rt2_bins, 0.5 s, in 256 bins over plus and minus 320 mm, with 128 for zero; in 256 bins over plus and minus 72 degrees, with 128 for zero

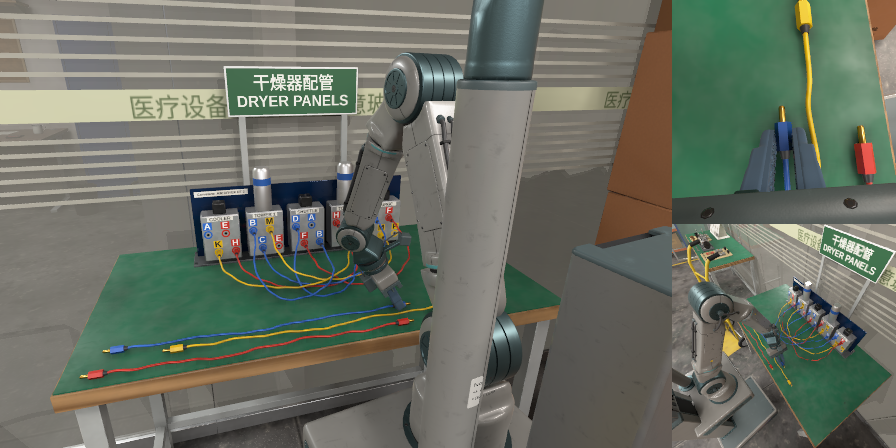R 401 -103 17, -6 -49 -87, -99 13 -1, 14. Camera -305 373 535, 85 -38 -36, -41 -91 1

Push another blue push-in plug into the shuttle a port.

0 147 134 151 127 128 165 255
